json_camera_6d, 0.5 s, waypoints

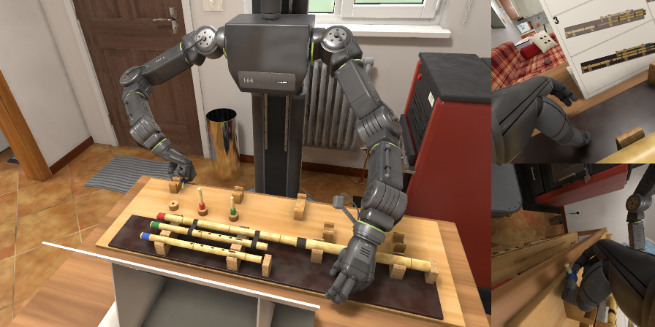R -193 64 997, 9 99 6, 99 -10 6, 3, tips 14 28 90, 16 48 91, 6 37 54, -8 35 48, -18 34 44. L 183 251 664, -35 77 53, 28 -46 85, 52, tips 13 -7 105, 20 -71 105, 5 -71 105, -8 -34 55, -18 -33 50. Base. Camera 632, -4 -82 -57
{"right": {"position": [-0.193, 0.064, 0.997], "rotation": [-0.064, -0.053, 0.997, 0.994, -0.097, 0.058], "gripper": 0.003, "thumb": [0.014, 0.028, 0.090], "index": [0.016, 0.048, 0.091], "middle": [0.006, 0.037, 0.054], "ring": [-0.008, 0.035, 0.048], "little": [-0.018, 0.034, 0.044]}, "left": {"position": [0.183, 0.251, 0.664], "rotation": [-0.894, -0.445, 0.053, 0.277, -0.455, 0.846], "gripper": 0.052, "thumb": [0.013, -0.007, 0.105], "index": [0.020, -0.071, 0.105], "middle": [0.005, -0.071, 0.105], "ring": [-0.008, -0.034, 0.055], "little": [-0.018, -0.033, 0.050]}, "base": [0.000, 0.000, 0.000]}

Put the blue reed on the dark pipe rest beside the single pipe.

{"right": {"position": [-0.193, 0.061, 0.994], "rotation": [-0.063, -0.053, 0.997, 0.994, -0.097, 0.058], "gripper": 0.000, "thumb": [0.014, 0.030, 0.090], "index": [0.015, 0.045, 0.090], "middle": [0.006, 0.037, 0.056], "ring": [-0.008, 0.035, 0.051], "little": [-0.018, 0.034, 0.045]}, "left": {"position": [0.182, 0.253, 0.665], "rotation": [-0.893, -0.446, 0.053, 0.277, -0.453, 0.848], "gripper": 0.053, "thumb": [0.012, -0.006, 0.104], "index": [0.020, -0.071, 0.105], "middle": [0.005, -0.071, 0.105], "ring": [-0.008, -0.034, 0.055], "little": [-0.018, -0.033, 0.050]}, "base": [0.000, 0.000, 0.000]}
